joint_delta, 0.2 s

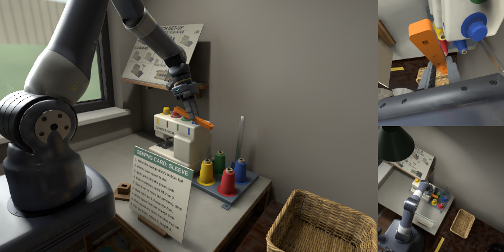R joints -8 37 81 -26 63 99, 549 -23 292, 7 -39 -92, 98 19 0, 24. Torso joints 580. Base. Camera -62 -491 520, 73 59 -33, 64 -77 4

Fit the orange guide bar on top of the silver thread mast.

R541513437500518442494 B500500500
